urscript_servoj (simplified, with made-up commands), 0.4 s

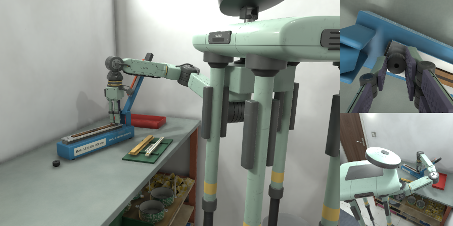R joints -1 103 -80 95 -75 99 -139, 556 398 104, 0 0 -100, -85 53 0, 24. Torso joints 598. Base. Camera -693 552 436, 92 -30 -24, -31 -95 1
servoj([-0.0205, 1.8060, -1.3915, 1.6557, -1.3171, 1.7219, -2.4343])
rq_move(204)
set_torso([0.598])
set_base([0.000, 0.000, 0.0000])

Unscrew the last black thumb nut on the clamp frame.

servoj([-0.0148, 1.8405, -1.4249, 1.6559, -1.2906, 1.6869, -1.9783])
rq_move(178)
set_base([0.000, 0.000, 0.0001])
